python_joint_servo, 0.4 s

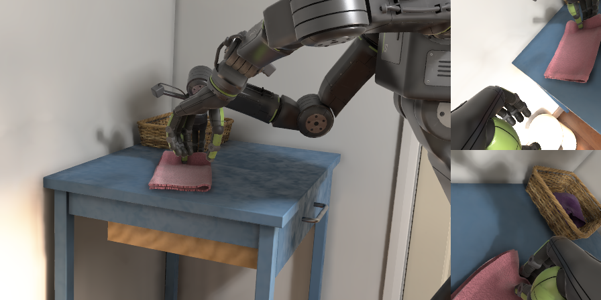R joints 29 11 -13 81 -14 -102 80, 535 -300 823, 1 12 -99, 24 -96 -12, 2, tips 15 32 124, 22 49 125, 3 49 126, -13 48 122, -28 49 110. L joints 87 44 -105 115 49 -49 55, 466 91 927, 1 0 -100, -83 55 -1, 40, tips 15 -19 124, 21 -74 125, 4 -74 125, -12 -75 122, -27 -76 109. Torso joints 462. Base. Camera 380 1220 1174, 3 -98 -21, -100 -4 6
right.servo_j([0.515, 0.199, -0.229, 1.418, -0.244, -1.781, 1.401])
right.gripper.move(0.002)
right.move_thumb(0.015, 0.032, 0.124)
right.move_index(0.022, 0.049, 0.125)
right.move_middle(0.003, 0.049, 0.126)
right.move_ring(-0.013, 0.048, 0.122)
right.move_little(-0.028, 0.049, 0.110)
left.servo_j([1.512, 0.767, -1.837, 2.011, 0.853, -0.855, 0.953])
left.gripper.move(0.040)
left.move_thumb(0.015, -0.019, 0.124)
left.move_index(0.021, -0.074, 0.125)
left.move_middle(0.004, -0.074, 0.125)
left.move_ring(-0.012, -0.075, 0.122)
left.move_little(-0.027, -0.076, 0.109)
torso.move(0.462)
base.move(0.000, 0.000, 0.000)

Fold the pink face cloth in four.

right.servo_j([0.562, 0.155, -0.254, 1.544, -0.275, -1.949, 1.374])
right.gripper.move(0.000)
right.move_thumb(0.022, 0.079, 0.098)
right.move_index(0.018, 0.023, 0.111)
right.move_middle(0.006, 0.034, 0.118)
right.move_little(-0.028, 0.049, 0.109)
left.servo_j([1.512, 0.767, -1.837, 2.014, 0.851, -0.857, 0.954])
left.move_index(0.021, -0.075, 0.125)
left.move_middle(0.004, -0.075, 0.125)
left.move_little(-0.027, -0.077, 0.109)
